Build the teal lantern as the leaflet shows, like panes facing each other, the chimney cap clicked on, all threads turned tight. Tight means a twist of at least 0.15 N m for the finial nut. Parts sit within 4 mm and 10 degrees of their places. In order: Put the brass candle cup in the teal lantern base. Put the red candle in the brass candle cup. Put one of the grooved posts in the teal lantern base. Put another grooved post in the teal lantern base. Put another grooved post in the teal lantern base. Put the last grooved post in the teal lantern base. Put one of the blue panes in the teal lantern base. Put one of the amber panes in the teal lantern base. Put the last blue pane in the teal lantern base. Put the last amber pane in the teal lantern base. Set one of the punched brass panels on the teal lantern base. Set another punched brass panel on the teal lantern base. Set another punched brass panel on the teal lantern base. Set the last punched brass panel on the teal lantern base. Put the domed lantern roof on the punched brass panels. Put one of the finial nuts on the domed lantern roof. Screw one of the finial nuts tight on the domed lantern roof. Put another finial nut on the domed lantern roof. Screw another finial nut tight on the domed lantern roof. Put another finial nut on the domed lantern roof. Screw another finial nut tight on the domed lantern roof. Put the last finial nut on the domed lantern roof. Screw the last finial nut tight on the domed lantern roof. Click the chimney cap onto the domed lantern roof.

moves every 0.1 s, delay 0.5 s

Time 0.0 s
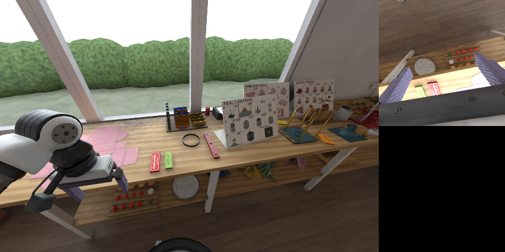C536 R441594293501600499401500483110e422555207 E490536

hold
R500498500
R500491500e500491500
R500482500e500482500
R500475500e500476500
R500474500e500476501
R500474500e500476501
R500476500e500477500
R500478500e500478500
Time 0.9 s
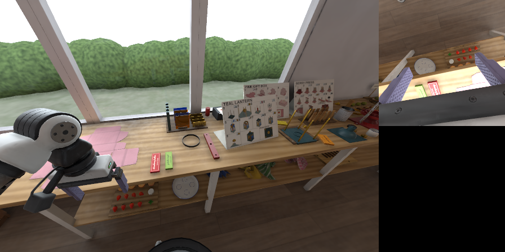C536 R441594292501600499401501483110e422556207 E490536

R500481500e500479500
R500487500e500483499
hold
hold
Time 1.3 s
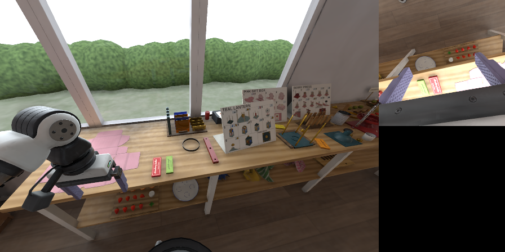C536 R441593292501600499401500483110e422556208 E490536

hold
hold
hold
R500500500 E495499
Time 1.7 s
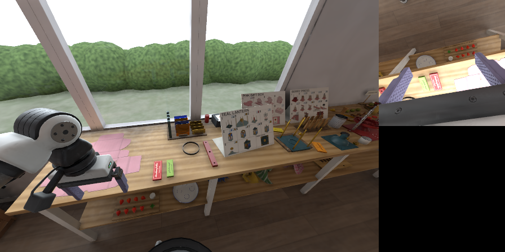C536 R441594293501600499401500483110e422555207 E490536

E475497
E443494
E407491
E380488
E369487
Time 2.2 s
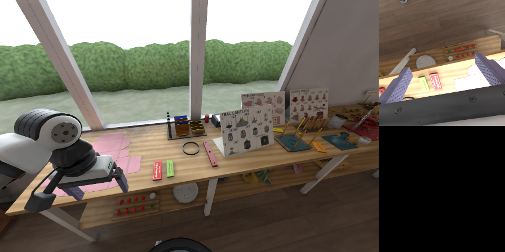C536 R441594292501600499401500483110e422555207 E490536

E374487
E397490
E432493
hold
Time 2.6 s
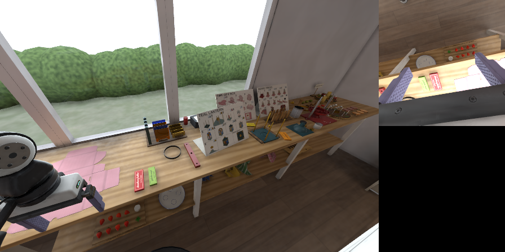C534 R424595270501600499411500454110e432555183 E472534

hold
hold
hold
hold
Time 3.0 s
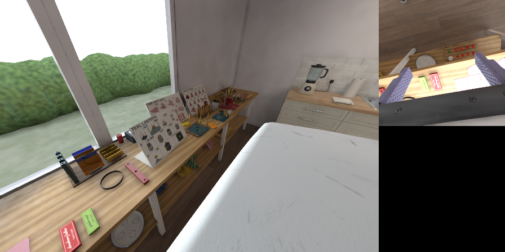C532 R413596233501600500439500421110e457557157 E447532

hold
hold
B505498500
B514494500
B527490500
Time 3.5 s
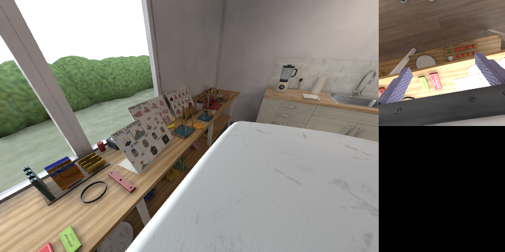C531 R413596225501600500446500416110e463557153 E443531

B539485500
B548481500
B555478500
B560477500
B562476499
B561477499
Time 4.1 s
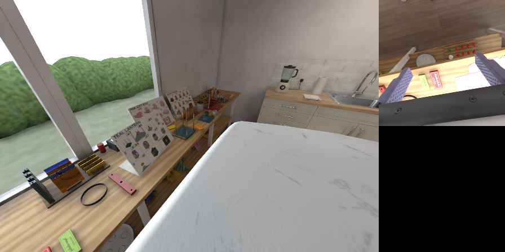C531 R413596225501600500446501416110e461557156 E443531

B558478500
B552480500
B543483500
B533487500
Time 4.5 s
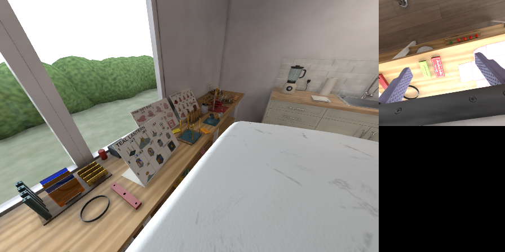C531 R413596225501600500446500416110e460557156 E443531

B522491500
B510496500
B502499500
B499499500
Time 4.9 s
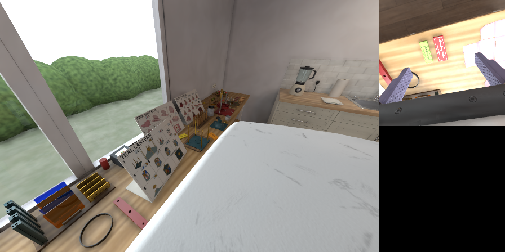C531 R413596225501600500446500416110e462557155 E443531

B500496500
B500494500
B501492500
B501491500
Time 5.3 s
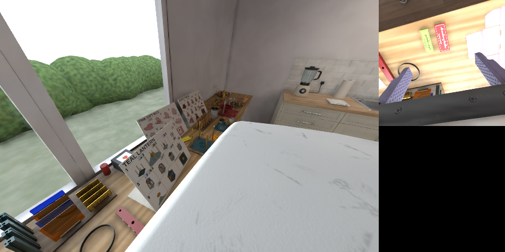C532 R413596225501600500446500416110e463557153 E443531

B501489500
B501487500
B501485500
B501484500
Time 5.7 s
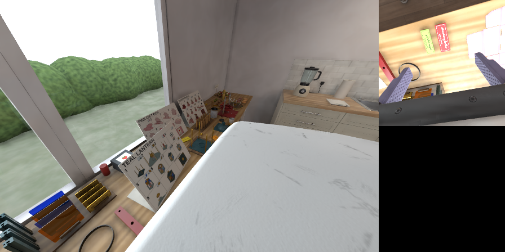C531 R413596225501600500446500416110e463557153 E443531

B501483499
B502481499
B502479500
B501478500
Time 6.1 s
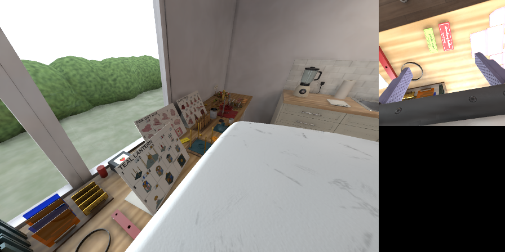C531 R413596225501600500446501416110e463557154 E443531

B501476500
B502475500
B502473500
B502472499
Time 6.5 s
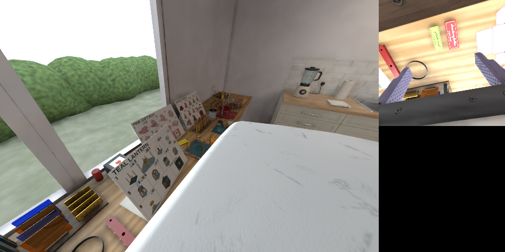C531 R413596225501600500446501416110e463557155 E443531

B502470499
B502469500
B502468500
B502466500
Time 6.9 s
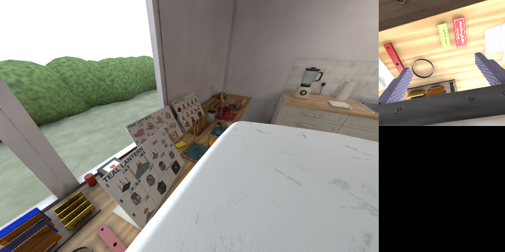C531 R413596225501600500446500416110e463557155 E443531

B502465500
B502464500
B502463499
B502462499
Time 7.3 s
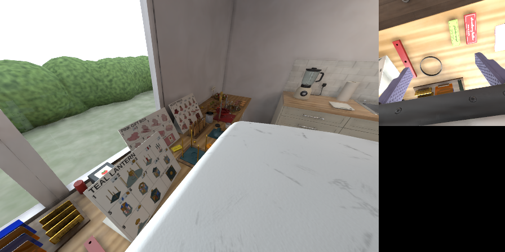C531 R413596225501600500446500416110e464557155 E443531

B503460500
B503459500
B503458500
B502458499
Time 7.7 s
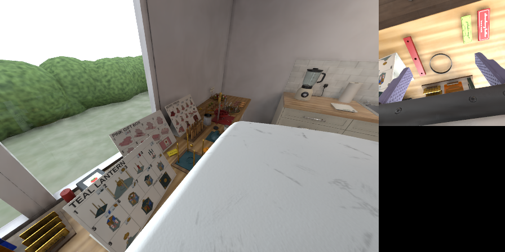C531 R413596225501600500446500416110e464557155 E443531

B502457499
B503456499
B503455500
B503455500
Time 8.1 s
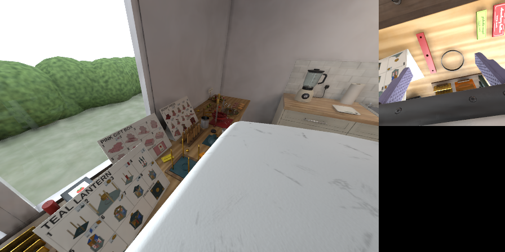C531 R413596225501600500446500416110e464557155 E443531

B503454500
B503454500
B503453499
B503452499
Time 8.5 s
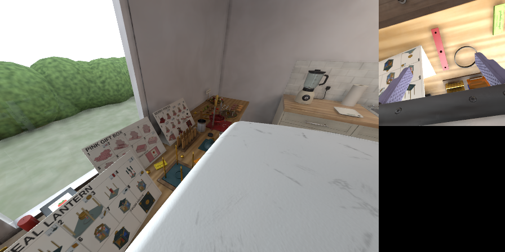C531 R413596225501600500446500416110e463557154 E443531

B503452499
B503452500
B503452500
B503451500
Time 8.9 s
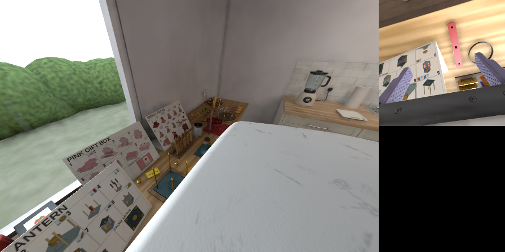C531 R413596225501600500446500416110e463557154 E443531

B503451499
B503451499
B503451500
B503451500
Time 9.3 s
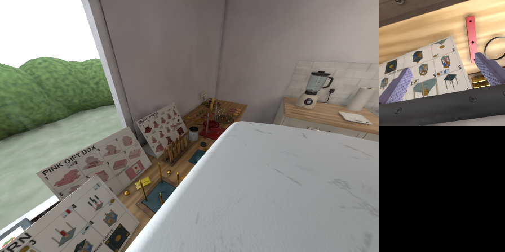C531 R413596225501600500446500416110e464557156 E443531

B503451500
B503451499
B503451499
B503452499
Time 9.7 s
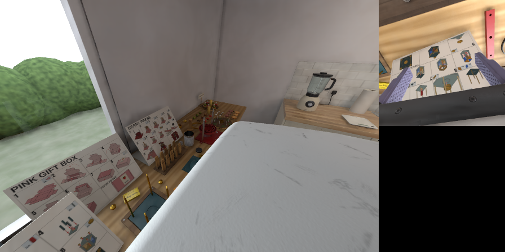C531 R413596225501600500446500416110e464557156 E443531

B503452500
B503453500
B503453500
B503453499
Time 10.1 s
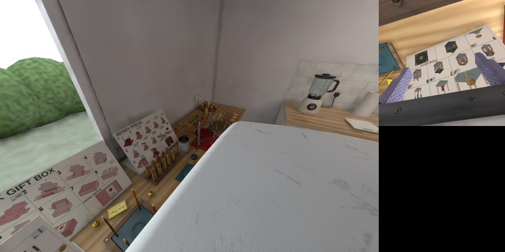C531 R413596225501600500446500416110e464557156 E443531

B503454499
B503455500
B503456500
B503456500
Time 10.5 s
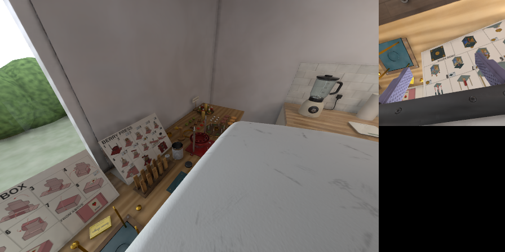C531 R413596225501600500446500416110e463557153 E443531

B503457499
B503457499
B502459499
B502460500
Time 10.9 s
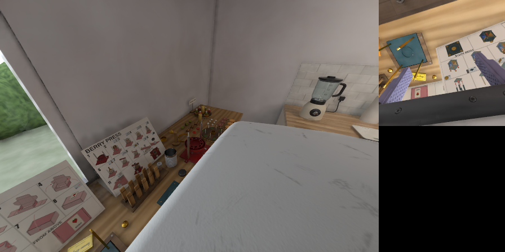C531 R413596225501600500446500416110e463557153 E443531

B502461500
B503461500
B503463500
B502464500
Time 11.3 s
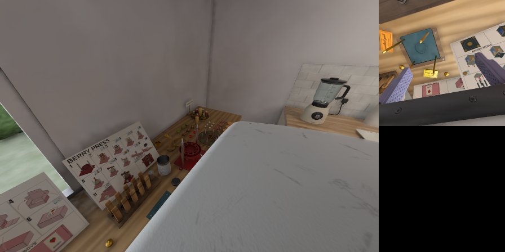C531 R413596225501600500446500416110e463557153 E443531

B502466499
B502467499
B502468500
B502469500
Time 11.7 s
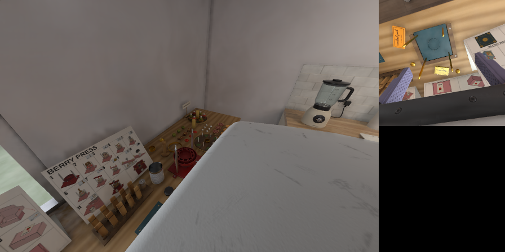C531 R413596225501600500446500416110e463557153 E443531

B502470500
B502472500
B502473500
B502475499
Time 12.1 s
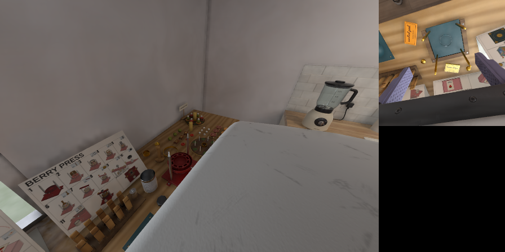C531 R413596225501600500446500416110e463557153 E443531

B501477499
B501478500
B501480500
B501481500
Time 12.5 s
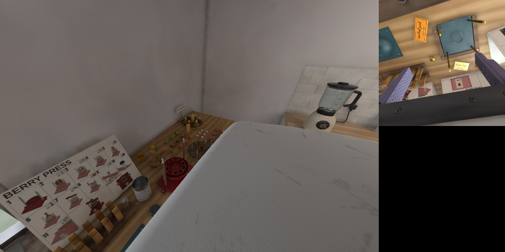C531 R413596225501600500446500416110e463557155 E443531

B501483500
B501484500
B501486500
B501488500
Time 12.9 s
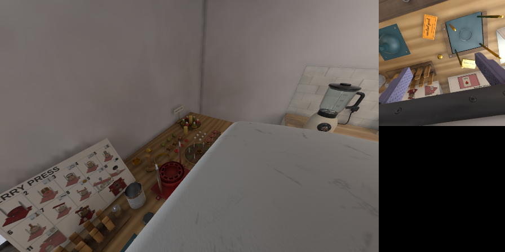C531 R413596225501600500446500416110e463557153 E443531

B501490500
B501491500
B500493500
B500495500
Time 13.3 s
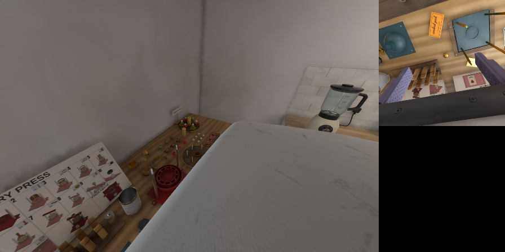C531 R413596225501600500446500416110e463557154 E443531

B500496500
hold
hold
hold
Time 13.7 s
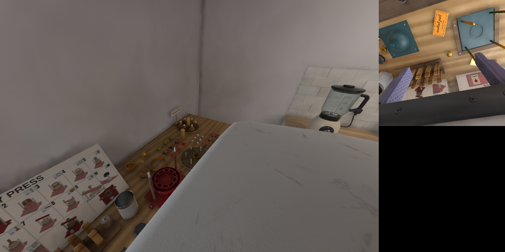C531 R413596225501600500446500416110e463557153 E443531

hold
E509502
E533505
E566510
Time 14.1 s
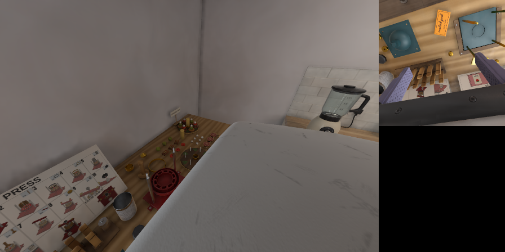C531 R413596225501600500446500416110e463557153 E443531

E600515
E624519
E634520
E627519
